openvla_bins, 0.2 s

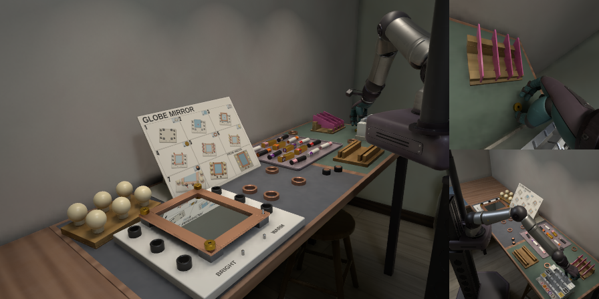R 646 -123 1560, 5 95 30, -5 -30 95, 32, tips 15 23 124, 24 71 126, 6 70 125, -10 40 66, -22 39 60. Base. Camera 436, -6 -95 -31

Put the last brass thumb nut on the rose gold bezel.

128 128 128 128 128 128 87 128 128 128 128 128 128 128 128 128 128 128 128 128 128 128 128 128 128
